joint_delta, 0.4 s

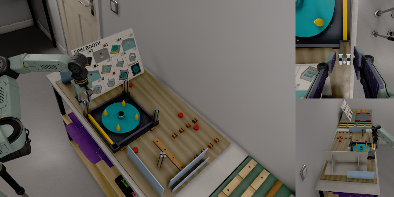R joints -75 108 65 119 62 102 40, 591 70 138, 1 0 -100, -100 1 -1, 38. Torso joints 609. Base. Camera 280 -664 1023, 49 46 -74, 76 -65 9

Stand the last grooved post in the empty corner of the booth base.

R534543463439451537502503
